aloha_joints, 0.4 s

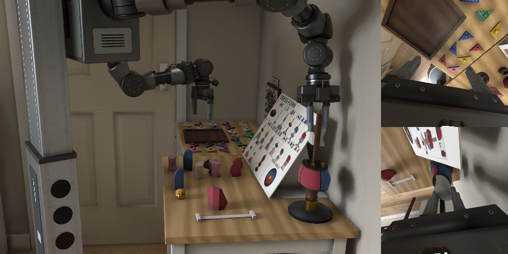R joints 99 48 -129 76 -72 6 55, 514 -547 251, -12 -21 -97, 88 -48 0, 30. L joints 28 -7 -13 77 1 -106 14, 571 134 142, 0 0 -100, 0 -100 0, 110. Torso joints 884. Base. Camera -397 -1294 556, 52 81 -26, 85 -53 1
[0.491, -0.117, -0.219, 1.350, 0.012, -1.853, 0.236, 1.00, 1.729, 0.845, -2.246, 1.320, -1.255, 0.104, 0.964, 0.27, 0.884, 0.000, 0.000, 0.000]

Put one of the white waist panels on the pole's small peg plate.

[0.492, -0.117, -0.220, 1.349, 0.012, -1.853, 0.237, 1.00, 1.715, 0.848, -2.254, 1.266, -1.240, 0.110, 0.920, 0.24, 0.884, 0.000, 0.000, 0.000]
